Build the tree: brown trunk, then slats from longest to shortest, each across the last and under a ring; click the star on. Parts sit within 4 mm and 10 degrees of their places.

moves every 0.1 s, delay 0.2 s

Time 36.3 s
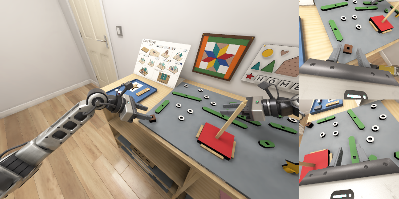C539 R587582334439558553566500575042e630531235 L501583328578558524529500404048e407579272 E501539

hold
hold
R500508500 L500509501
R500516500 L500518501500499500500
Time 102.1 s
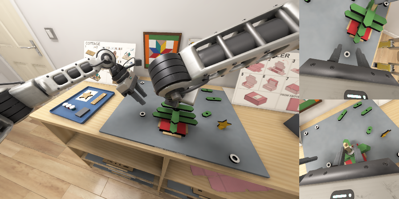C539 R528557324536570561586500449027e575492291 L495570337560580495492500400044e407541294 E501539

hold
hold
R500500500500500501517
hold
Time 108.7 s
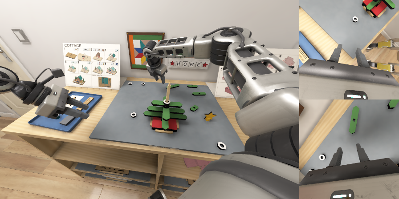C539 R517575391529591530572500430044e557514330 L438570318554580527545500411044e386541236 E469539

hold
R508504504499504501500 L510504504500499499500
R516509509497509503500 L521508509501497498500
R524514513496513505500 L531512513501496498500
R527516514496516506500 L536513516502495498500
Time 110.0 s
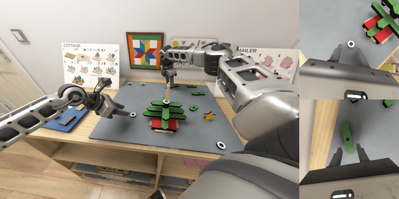C539 R536586401524597511541500409044e557523332 L474583333556573540559500419044e400550252 E469539

L510503504501499499500
L503501501
hold
hold
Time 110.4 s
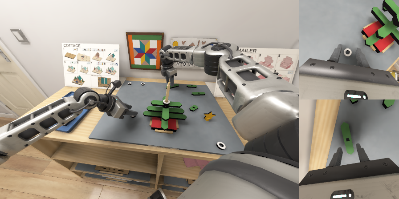C539 R536586401524596511541500409044e557523332 L480586336556571543561500421044e405552255 E469539

R500509500 L499509500
R499517500 L499517500
R500517501 L500516500
R500511501 L500510500
L500505499
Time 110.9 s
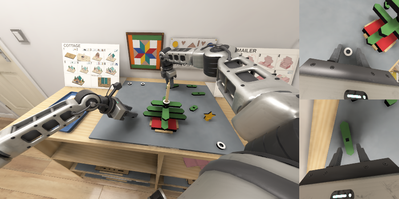C539 R536590401524596511541500409044e556525332 L480589336556571543561500421044e406554255 E469539

hold
L500500500
R500500500
R500500500500500500460 L500500500500500500460
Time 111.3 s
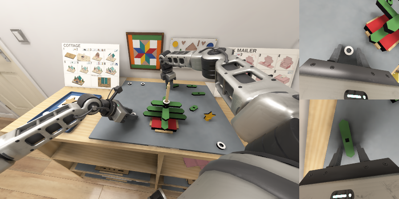C539 R536593401524596511541500409044e556526332 L480592336556571543561500421044e406555255 E469539

R500500500500500500460 L500500500500500500460
R500500500500500500471 L500500500500500500460
L500500500500500500490
R500498498 L500500500500500500490
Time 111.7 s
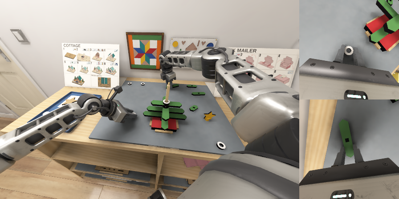C539 R536593401524596511541500409025e556526332 L480592336556571543561500421027e406555255 E469539

R498489493500496500500 L500500500500500500490
R496478486500491500500
R493469475500487500500
R491465466500486500500
R490465461499486500500
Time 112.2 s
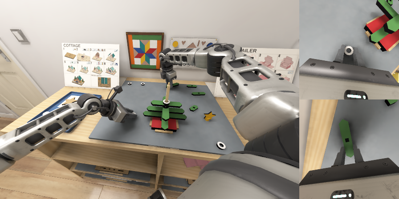C539 R535588398523596513547500411025e561523331 L480592336556571543561500421027e406555255 E469539

R489466460499486500500
R489466460499486500500e523486487
R490467459499486500500e519486488
R491467459499486500500
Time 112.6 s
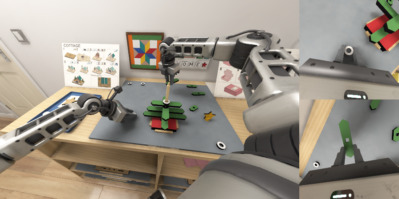C539 R531573382520596518564501424025e575515326 L480592336556571543561500421027e406555255 E469539

R491467459499486500500
R492466460499485500500
R492466460499485500500
R492466459499485499500
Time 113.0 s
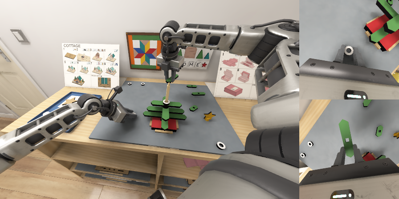C539 R526558364515596522579501439025e583510321 L480593336556571543561500421027e406555255 E469539

R491466459499484499500
R489469458499484500500
R488474456499484500500e498484494
R487484454499485500500
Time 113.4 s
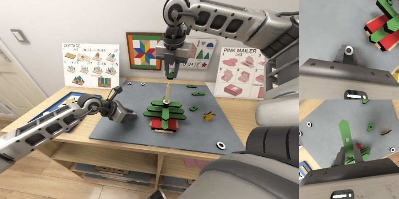C539 R523544347511596525591500459025e586507318 L480593336556571543561500421027e406555255 E469539

R488495455499486500500
R491503463499489500500
R495508473499493500500
R497512486499496500500
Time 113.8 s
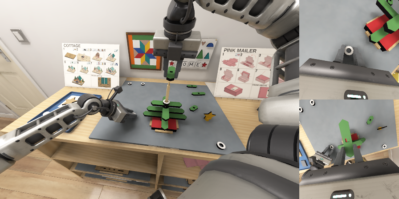C539 R518536327505596527598501481025e585501316 L480592336556571543561500421027e406555255 E469539

R498514495
R499510500
hold
R500500500
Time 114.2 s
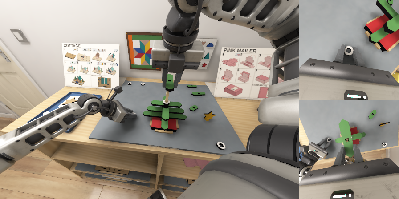C539 R516541320503596526599500488025e585502316 L480592336556571543561500421027e406555255 E469539

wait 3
R500501500
R500504500
R500507500
hold
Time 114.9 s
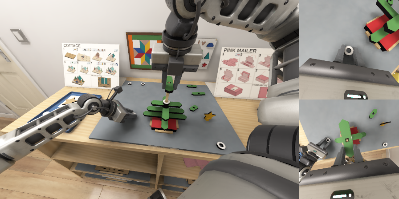C539 R516542320503596526599500488025e585502316 L480592336556571543561500421027e406555255 E469539

hold
R500500500
hold
R500503500
R500516500
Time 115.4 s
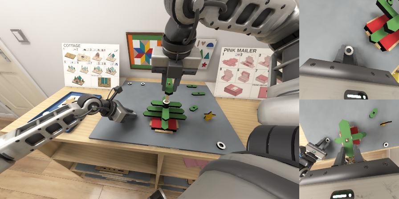C539 R516544320503596526599500488025e585503316 L480592336556571543561500421027e406555255 E469539

R500529500
R500533500
R500530500e502508502
R500523500
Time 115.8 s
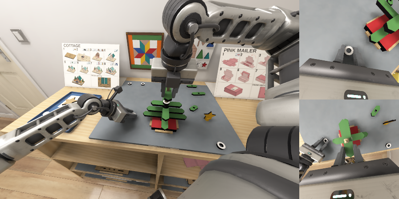C539 R516552320503596526599500488025e585505317 L480592336556571543561500421027e406555255 E469539

R500516500
R500508500
hold
hold
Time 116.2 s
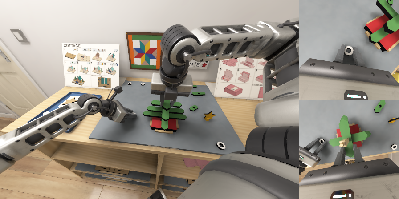C539 R516562320503596526599500488025e586509318 L480592336556571543561500421027e406555255 E469539

R500500500500500500517
hold
hold
hold
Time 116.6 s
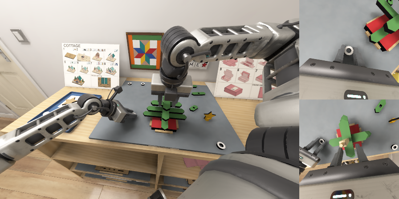C539 R516562320503596526599500488042e586509318 L480592336556571543561500421027e406555255 E469539

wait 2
R501498500
R501488504500497500500
R501475509501494500500 L501497500
R502465517502490500500 L504486499
R501462524502486500500 L509472498
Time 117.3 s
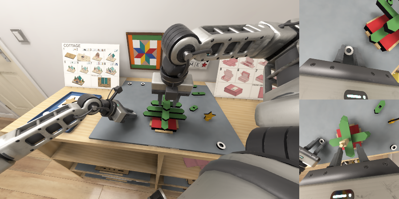C539 R517559321502596526599500490042e587509318 L480592336556571543561500421027e406555255 E469539

R501470530503484500500 L516461496
R500482535503483500500 L523454494
R500496538503482500500 L526452493
R502507537503481500500 L526452494
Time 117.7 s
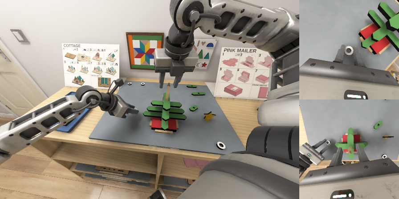C539 R517545331497596529600500509042e589508316 L484582335556571543561500421027e406550257 E469539

R507515534504482501500 L526452494
R512520531504482502500 L526451494
R519521526503482501500 L527451493
R525520521503482501500 L528453494
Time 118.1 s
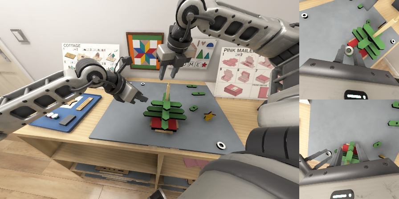C539 R518546346488594531594500535042e593514314 L496560332556571543561500421027e411538263 E469539

R530518516503481502500 L531460494
R533518514503481502500 L534469493
R534518513502482502500 L531486494
R534518513502482502500 L524501496
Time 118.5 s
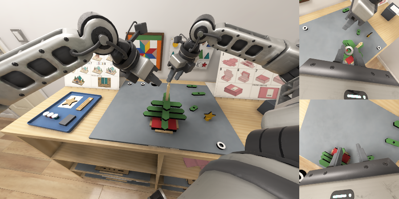C539 R529555356477593530580500560042e603523307 L508540329556571543561500421027e420525269 E469539

R533518514502481502500 L512511499
R532518514502481501500 L503515500
R530518515502482501500e504508491 L500510500
R529519516502482502500e500505498
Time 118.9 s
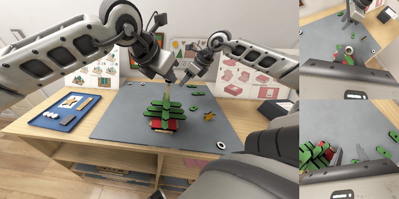C539 R544563362466591525561501579042e610530297 L518538327555571543561500421027e427523272 E469539

R529520517501481502500e498500503 L500500500
R529520518501481502500e495496508
R529521518501481502500
R530521518501482502500
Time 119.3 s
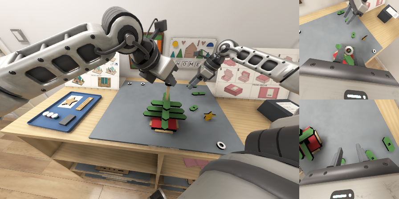C539 R557571369458589516537500593042e611532296 L518541327556571543561500421027e427524272 E469539

R531521517501483502500
R530520516501484502500
R525516514501487501500
R519511510501490501500
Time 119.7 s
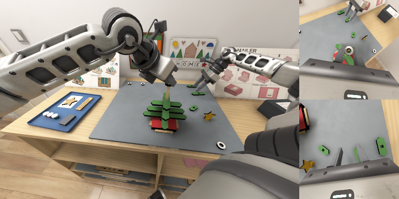C539 R570581377452587505511501599042e606529303 L518541327556571543561500421027e427524272 E469539

R511505505
hold
hold
hold
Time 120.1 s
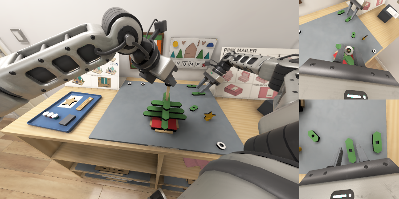C539 R578586381449586498496500600042e599527311 L518541327556571543561500421027e427524271 E469539

R500509501 L500501500
R501517501 L500502500
R501517500 L500505500
R500511500 L500507500
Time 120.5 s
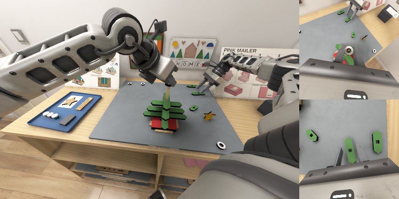C539 R579588381450586498496500600042e599528311 L518541327556571543561500421027e427524272 E469539

R499505500
hold
hold
R501500500
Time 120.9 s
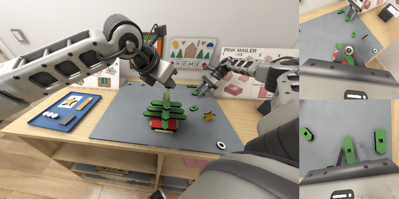C539 R578592381450586498496500600042e598529312 L518543327556571543561500421027e427525272 E469539

hold
R500500500500500500460 L500502500
R500500500500500500460 L500514500
R500500500500500500460 L499526500
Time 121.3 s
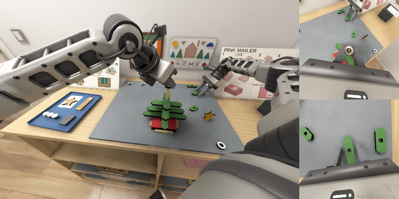C539 R579592381450586498496500600042e598529312 L518543327556571543561500421027e427525272 E469539

L499529500
L500526500
L501521500
L500515500
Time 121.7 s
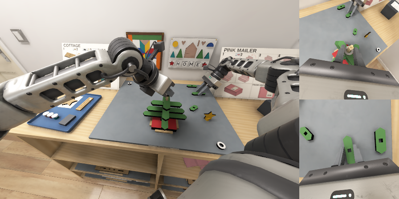C539 R579592381450586498496500600025e598529312 L518553327556571543561500421027e425530271 E469539

L500508500
hold
hold
hold
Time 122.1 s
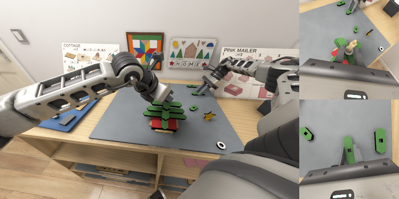C539 R579592381450586498496500600025e598529312 L518559327556571543561500421027e425534271 E469539

R494489495500501500500 L500500500500500500517
R487478489500502500500
R478472481500502500500
R471471474500502500500 L499499499500499500500
R467469472500502500500 L491494496500497500500
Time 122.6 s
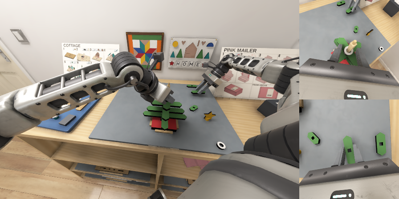C539 R575586378450587499498500600025e602528308 L518559327556571543561500421044e425534271 E469539

R466469471499502500500 L480490493500494500500
R466468471 L467492497500490500500
R467467472499502501500 L458498502500487500500
R468466474500502501500e502505494 L455505508500486499500
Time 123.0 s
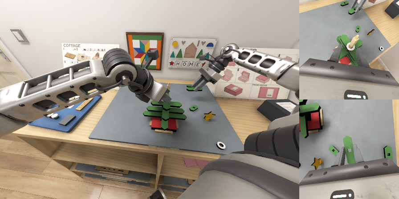C539 R561573366451587501501500600025e610531298 L512556325553571547566500425044e421532269 E469539

R469465474500502500500e500504500 L455510511500486500500e476503483
R470464474499502500500 L455512513500486500500e477502484
R470464474499502501500 L455511513500487500500
R469466474499502501500 L455513513500486500500
